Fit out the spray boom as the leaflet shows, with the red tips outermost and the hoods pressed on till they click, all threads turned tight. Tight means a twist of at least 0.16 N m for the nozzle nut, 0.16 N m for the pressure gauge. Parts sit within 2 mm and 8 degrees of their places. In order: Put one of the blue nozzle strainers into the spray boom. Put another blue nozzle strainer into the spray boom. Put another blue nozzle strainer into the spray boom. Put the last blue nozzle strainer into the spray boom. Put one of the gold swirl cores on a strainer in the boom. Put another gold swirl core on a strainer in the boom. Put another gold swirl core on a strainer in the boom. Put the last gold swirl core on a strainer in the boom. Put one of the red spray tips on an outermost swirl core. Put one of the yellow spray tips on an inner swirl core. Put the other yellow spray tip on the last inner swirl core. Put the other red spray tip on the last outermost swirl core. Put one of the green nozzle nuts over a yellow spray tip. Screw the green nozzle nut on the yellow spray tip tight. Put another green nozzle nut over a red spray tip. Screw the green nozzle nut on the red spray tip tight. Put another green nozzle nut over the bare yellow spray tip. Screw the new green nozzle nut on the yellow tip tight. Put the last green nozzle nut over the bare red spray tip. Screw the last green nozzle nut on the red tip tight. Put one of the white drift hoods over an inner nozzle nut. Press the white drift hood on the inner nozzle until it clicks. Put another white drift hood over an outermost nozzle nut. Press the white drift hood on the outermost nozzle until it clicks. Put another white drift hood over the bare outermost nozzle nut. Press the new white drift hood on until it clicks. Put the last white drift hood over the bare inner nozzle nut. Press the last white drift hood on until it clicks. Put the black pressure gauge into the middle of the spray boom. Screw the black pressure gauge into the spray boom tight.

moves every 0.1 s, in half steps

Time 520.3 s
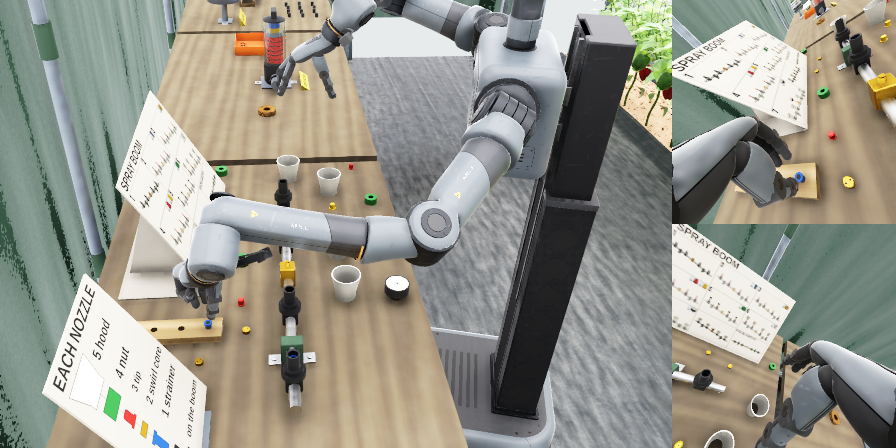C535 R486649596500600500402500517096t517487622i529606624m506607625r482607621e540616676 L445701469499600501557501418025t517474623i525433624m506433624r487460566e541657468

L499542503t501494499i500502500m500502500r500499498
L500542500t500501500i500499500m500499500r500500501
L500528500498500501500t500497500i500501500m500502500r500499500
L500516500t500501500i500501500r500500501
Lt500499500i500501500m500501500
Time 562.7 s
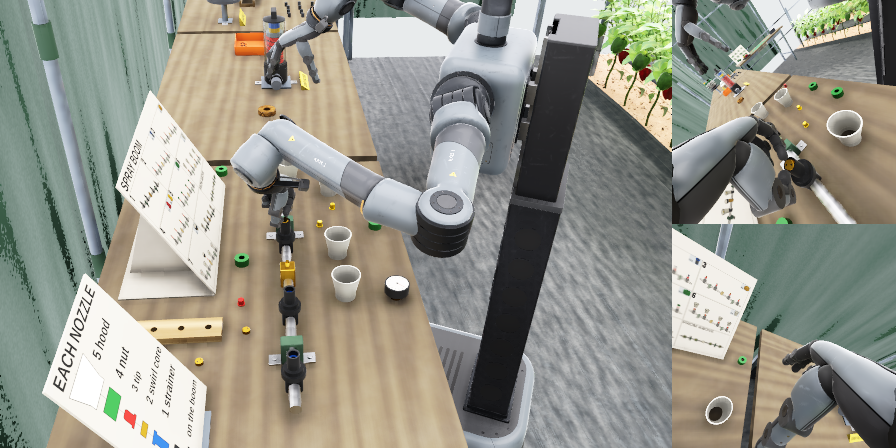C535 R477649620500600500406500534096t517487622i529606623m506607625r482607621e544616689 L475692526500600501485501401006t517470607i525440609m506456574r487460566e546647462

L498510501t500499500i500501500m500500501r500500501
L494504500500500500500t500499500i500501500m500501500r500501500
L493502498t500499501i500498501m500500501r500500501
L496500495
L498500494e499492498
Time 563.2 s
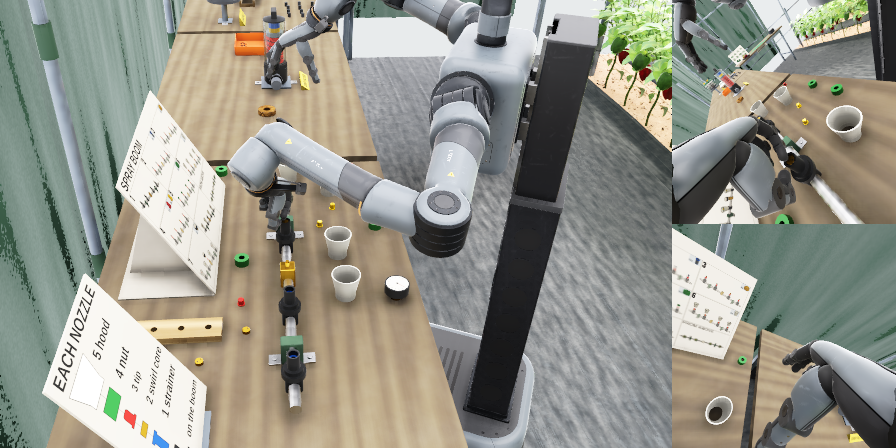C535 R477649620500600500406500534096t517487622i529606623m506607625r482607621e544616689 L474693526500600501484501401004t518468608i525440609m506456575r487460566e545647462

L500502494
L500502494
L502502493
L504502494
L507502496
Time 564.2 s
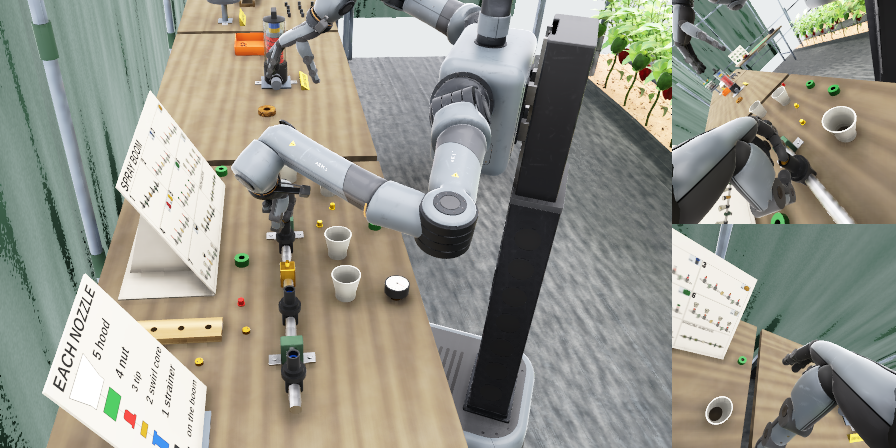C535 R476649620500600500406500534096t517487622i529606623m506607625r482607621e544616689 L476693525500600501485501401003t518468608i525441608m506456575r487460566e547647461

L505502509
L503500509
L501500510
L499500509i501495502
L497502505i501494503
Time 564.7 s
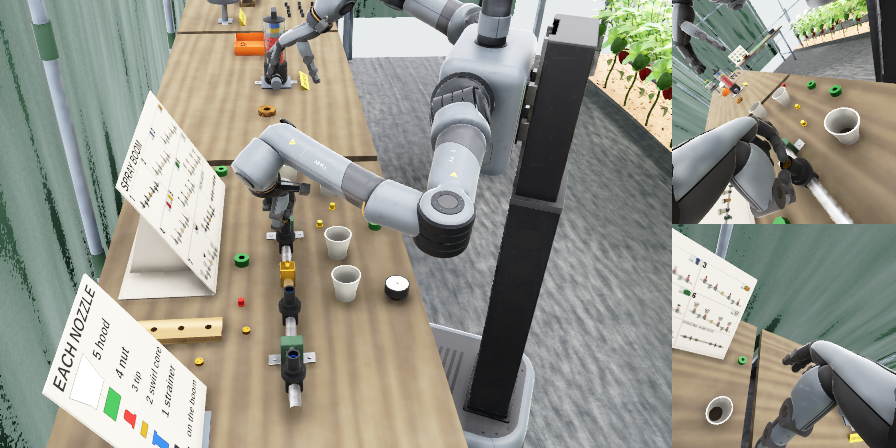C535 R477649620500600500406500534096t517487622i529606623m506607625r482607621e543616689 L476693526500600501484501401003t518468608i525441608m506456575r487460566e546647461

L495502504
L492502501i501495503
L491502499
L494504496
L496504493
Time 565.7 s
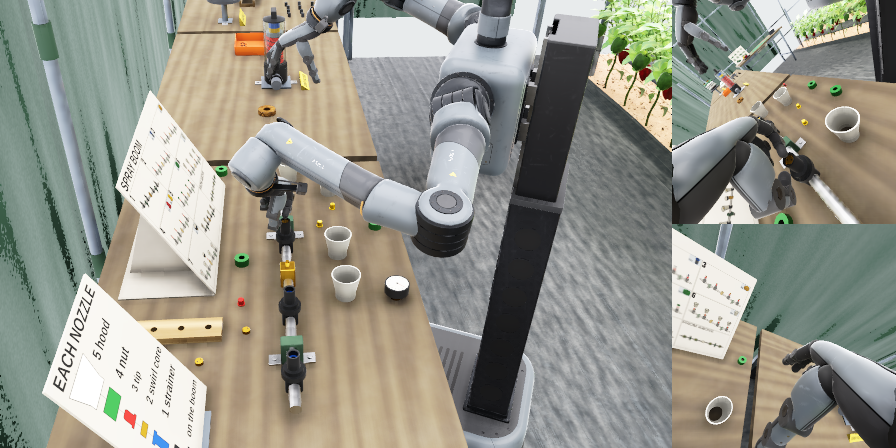C535 R477649620500600500406500534096t517487622i529606623m506607625r482607621e544617689 L475692525500600501484501401011t517471607i526433610m506456575r487460566e545647462

L511472513i500498499
L511472515i500502499
L506484511
hold
hold
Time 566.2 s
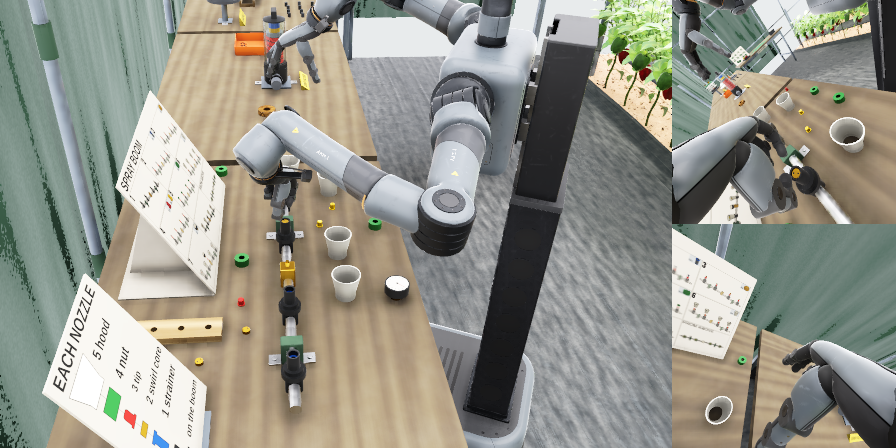C535 R477649620500600500406500534096t517487622i529606623m506607625r482607621e544616689 L476687528500600501484501401012t517473608i526434609m506456575r487460566e546646461

hold
hold
hold
L490498476500488500500
L479498450500476500500e522504497
L472502431500470500500e528506497
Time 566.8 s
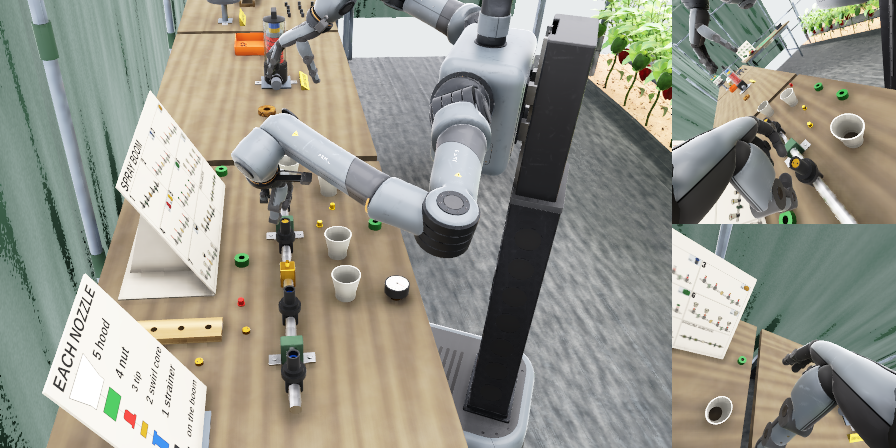C535 R477649620500600499406500534096t517487622i529606623m506607625r482607621e544616689 L474687522500600501493501400012t517473608i526434609m506456575r487460566e548647461

L468506424500464500500e527506497
L467510420500462500500
L467512420500462500500
L467512420498462501500
L466514419498462501500
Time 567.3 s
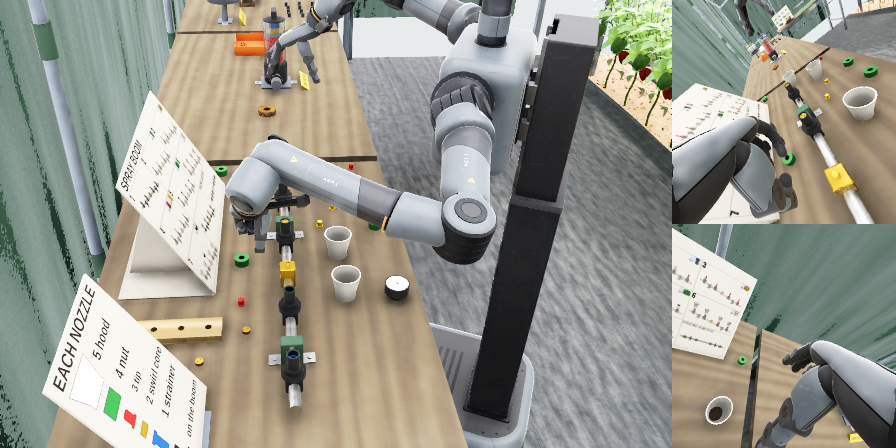C535 R477649620500600500406500534096t517487622i529606623m506607625r482607621e544616689 L465690501500600501528501404012t517473608i526434609m506456575r487460566e555649461

L464514419500462500500e508500499
L467516420500462500500e504496499
L467516420498464501500
L467518420498462501500
L465520421498462501500
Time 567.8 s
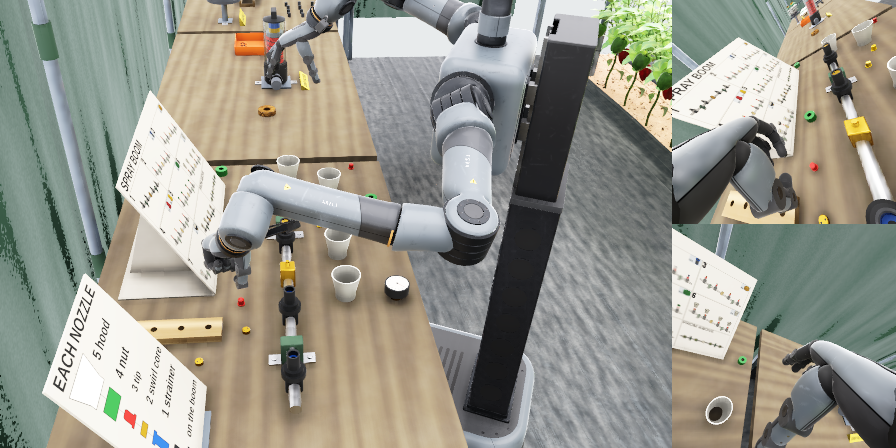C535 R477649620500600500406500534096t517487622i529606623m506607625r482607621e544616689 L455694479500600501560501420012t517473608i526434609m506456575r487460566e555650461

L465522421498462501500
L465524421498462501500e485496501
L467530420498462501500e484496501
L467536420498464501500e480502505
L468540424499464503500e474508505
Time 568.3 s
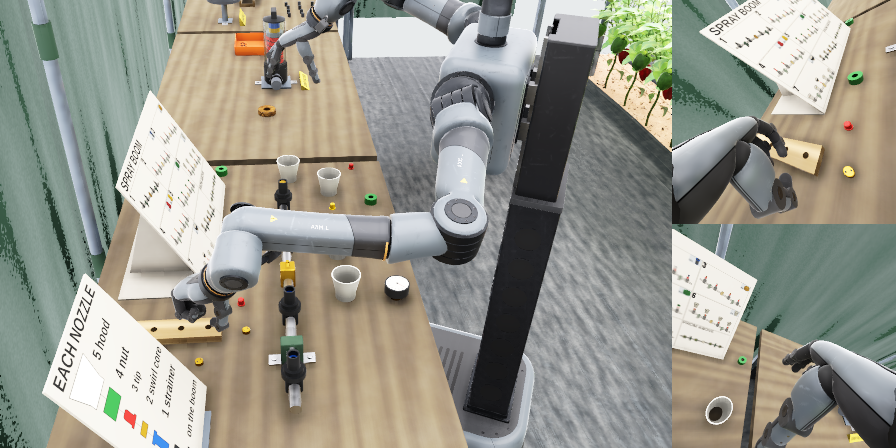C535 R477649620500600500406500534096t517487622i529606623m506607625r482607621e544616689 L446702456500600501584500446012t517473608i526434609m506456575r487460566e550650461

L475542445499474503500e481510506
L485540469498486501500
L494526489498494501500
L499512498
hold
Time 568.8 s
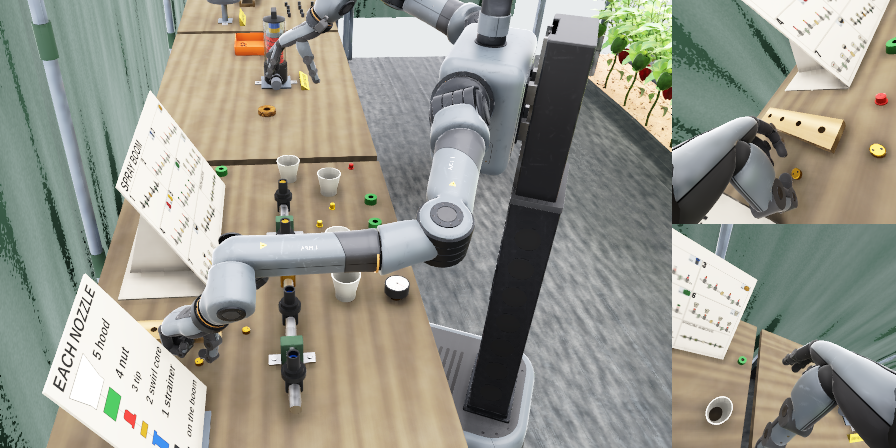C535 R477649620500600500406500534096t517487622i529606623m506607625r482607621e544616689 L442711448500600500591500458012t517473608i526434609m506456575r487460566e547653463

L501500502500500500500
hold
L500500500
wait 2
L500520500
L502538499
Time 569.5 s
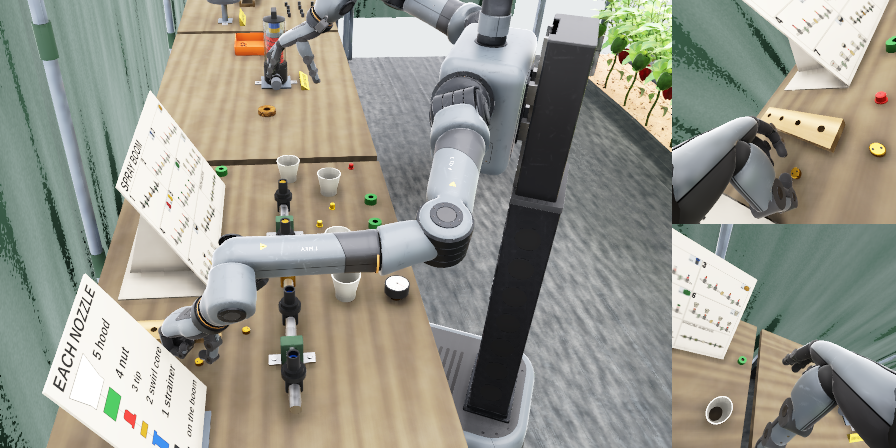C535 R477649620500600500406500534096t517487622i529606623m506607625r482607621e544616689 L442712448500600500591500458012t517473608i526434609m506456575r487460566e546653463

L502534499
L500520500
L501510502
hold
hold
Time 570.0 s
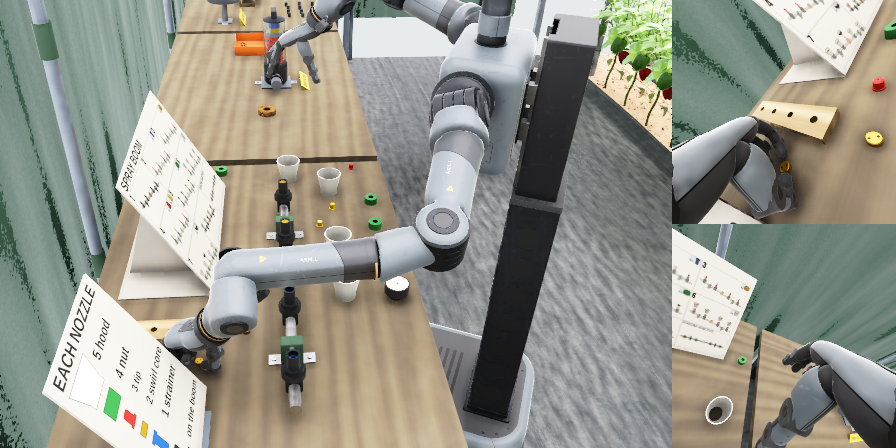C535 R477649620500600500406500534096t517487622i529606623m506607625r482607621e544616689 L443718448500600500591500458011t517473608i526434609m506456575r487460566e546656464

Lt500498500i500503500
Lt500496500i500505500
hold
Lt500497500i500505500
Li500505500
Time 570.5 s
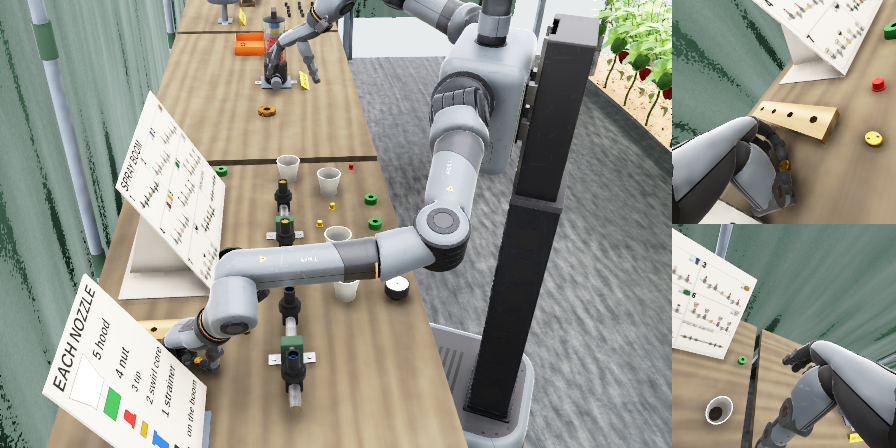C535 R477649620500600500406500534096t517487622i529606623m506607625r482607621e544616689 L443718448500600500591500458005t517469608i525440609m506456575r487460566e546656464

Lt500498500i500505500
Lt500502499i500501499
Lt500499498i500502498m500500498r500500498
Lm500500497r500500497
Lt501496499i500503499m500500497
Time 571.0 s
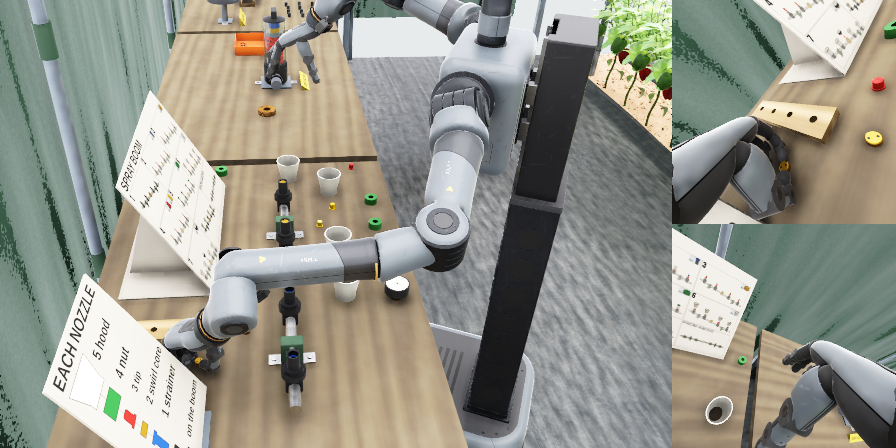C535 R477649620500600500406500534096t517487622i529606623m506607625r482607621e544616689 L443718448500600500591500458004t517469607i525442608m506456572r487460564e546656464

L500498500m500500497r500500497
Lm500500497r500500497
Li500504499m500500497
L500498500t500496499m500500497r500500497
L500488500m500500497
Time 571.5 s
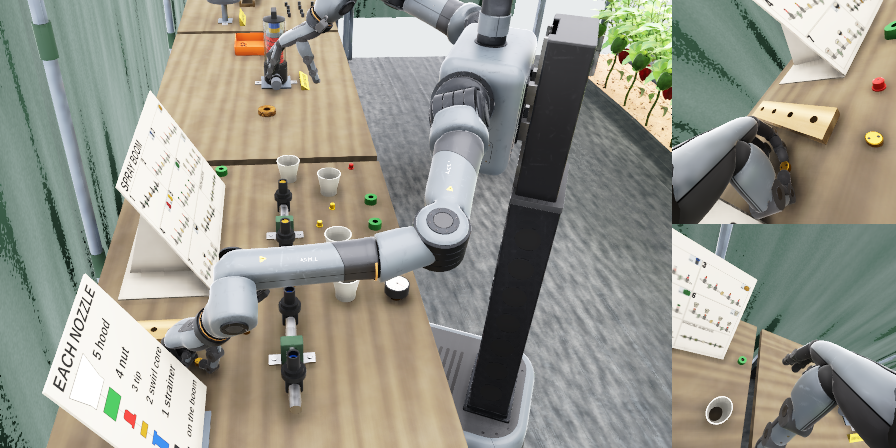C535 R477649620500600500406500534096t517487622i529606623m506607625r482607621e544616689 L443717448500600501591500458003t517469607i525443609m506456568r487460560e546656464

L503474503m500500497r500499498
L519456513500508500500
L537442523500520500500
L555436532500528500500
L567438541502534499500
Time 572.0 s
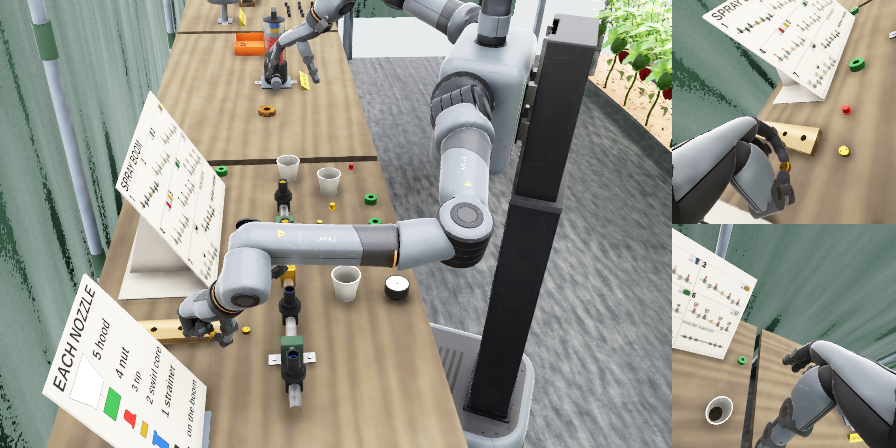C535 R477649620500600500406500534096t517487622i529606623m506607625r482607621e544616689 L452703454499600500583501445003t517468607i525443609m506456565r487459559e554652461

L570444544502536499500
L570446544502538499500e549488496
L572450543501538497500
L572454543501538497500
L570460544502536499500
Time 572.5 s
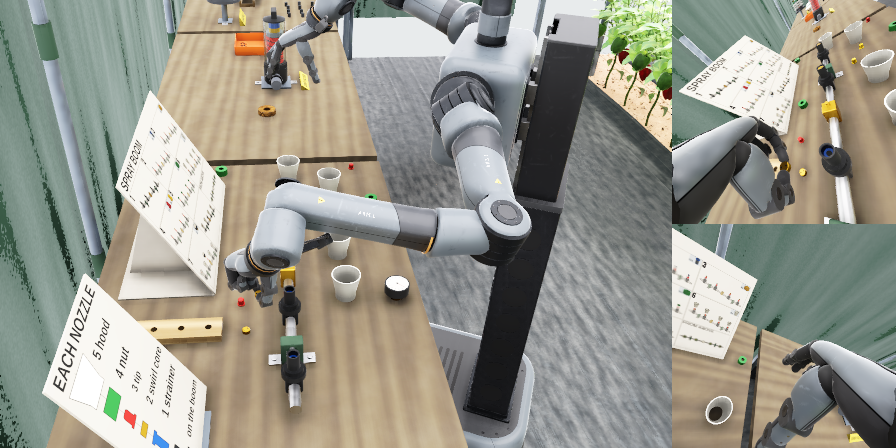C535 R477649620500600500406500534096t517487622i529606623m506607625r482607621e544616689 L471689465499600500559501420003t517468607i525443609m506456565r487459559e568650461

L569468542502536499500
L555486532501530497500
L539500523501520497500
L519506513501510497500
L506508504
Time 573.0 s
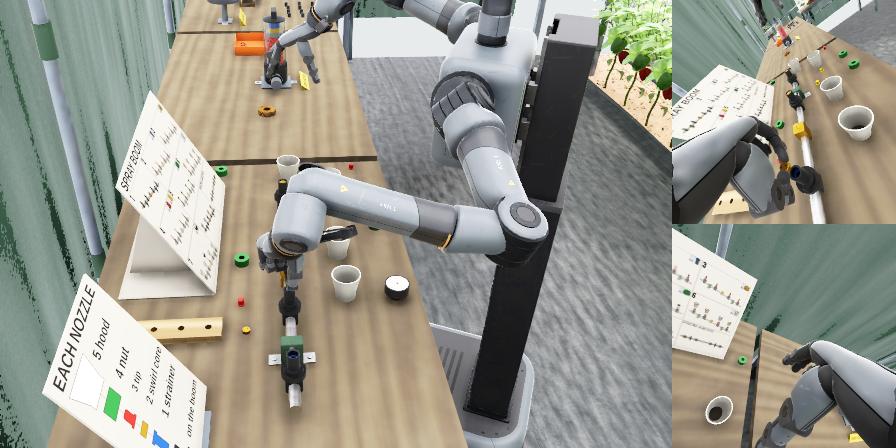C535 R477649620500600500406500534096t517487622i529606623m506607625r482607621e544616689 L482687472500600500543501410003t517468607i525443609m506456565r487459559e575651462

hold
hold
hold
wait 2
L500516500
L500530500e504502501
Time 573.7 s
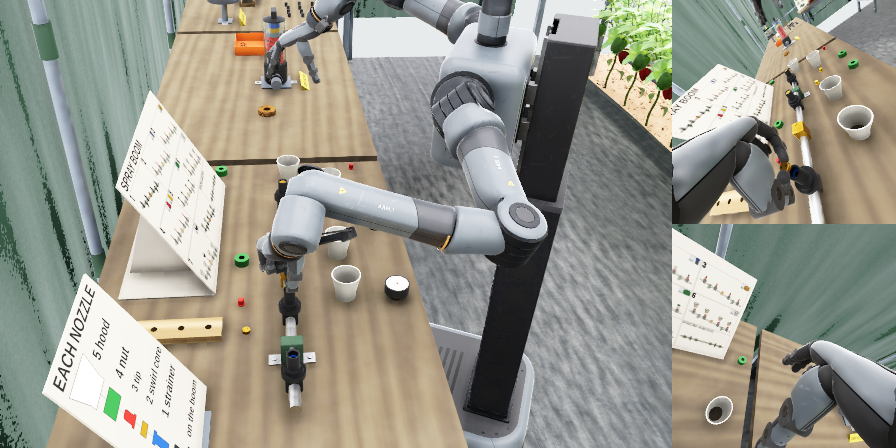C535 R477649620500600500406500534096t517487622i529606623m506607625r482607621e544616689 L482689472500600501543501410003t517468607i525443609m506456565r487459559e575652462

L500528500e504500501
L500516500
L502506499
Lt501498500r500499499
Lt501499500i500501500r500499500
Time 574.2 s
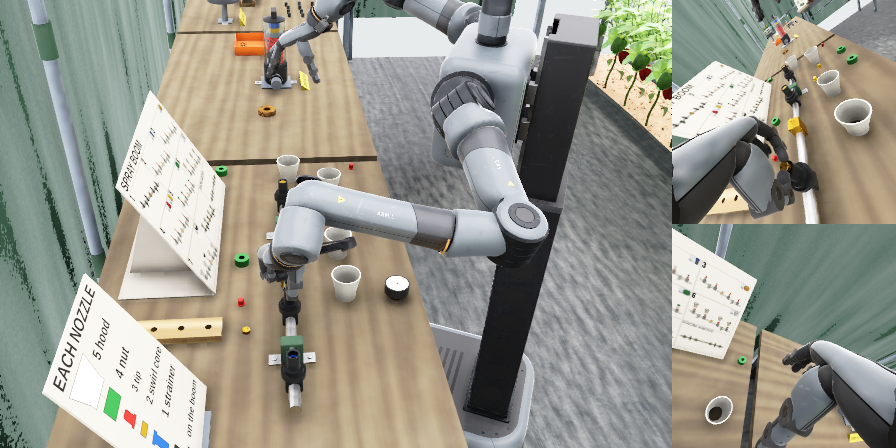C535 R477649620500600500406500534096t517487622i529606623m506607625r482607621e544616689 L482693472500600501543501410003t516468607i525443609m506456565r487458559e575652462

Lt500501500i500499500r500501500
Lt500502500i500498500r500501501
Lt500502500i500498500
Lt500503500i500497500
L500502500
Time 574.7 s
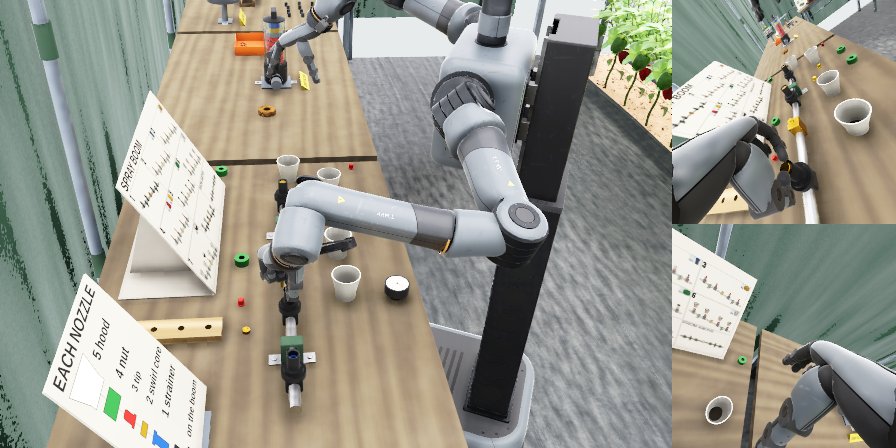C535 R477649620500600500406500534096t517487622i529606623m506607625r482607621e544616689 L482693472500600501543501410006t517470607i525441608m506456565r487459559e575652462

Lt500503501i500497501
L500500500t500504501i500493501m500500501
L500490500t501501500i501492501m500501505r500501504
L501480502t501500500m500500506r500501505
L501472502i500499500m500500506r500501506
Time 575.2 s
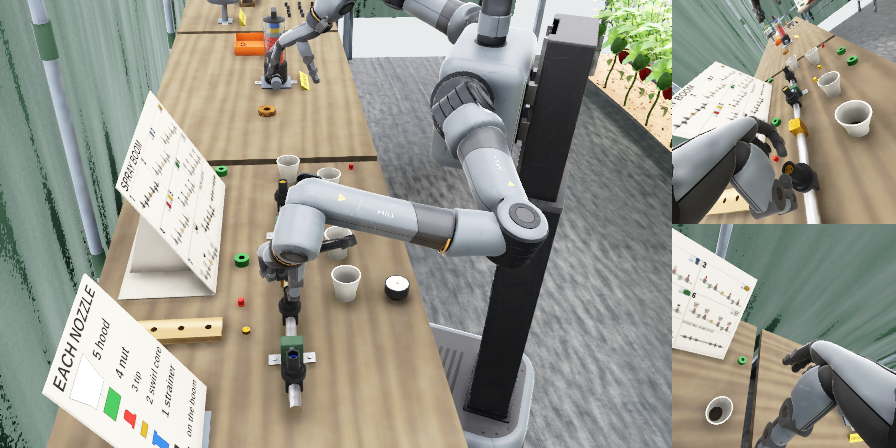C535 R477649620500600500406500534096t517487622i529606623m506607625r482607621e544616689 L482691472500600501543501410012t517474607i526433609m506457570r487460562e575652462

L500472500i500501500m500500505r500500504
L500482500
Li500501500m500500502
hold
hold
hold
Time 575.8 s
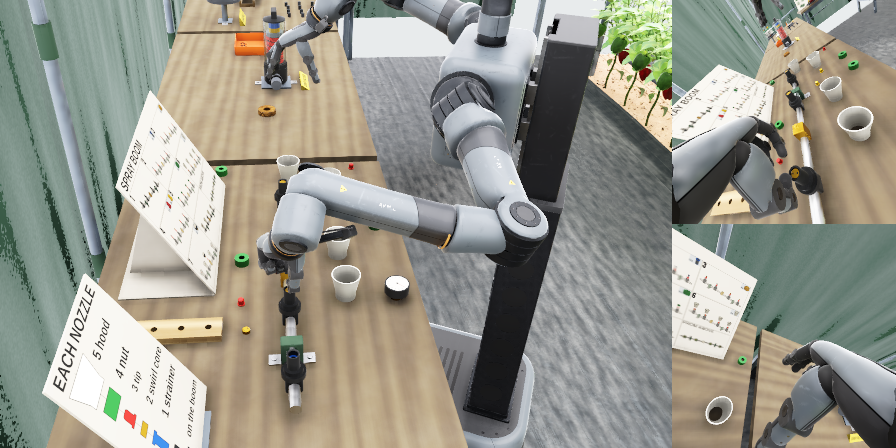C535 R477649620500600500406500534096t517487622i529606623m506607625r482607621e544616689 L482687472500600501543501410012t517473607i526434609m506456575r487460566e575651462

L500484500
L500468500
L500452500498500501500
L500446500e492482494
L501458502e494486496
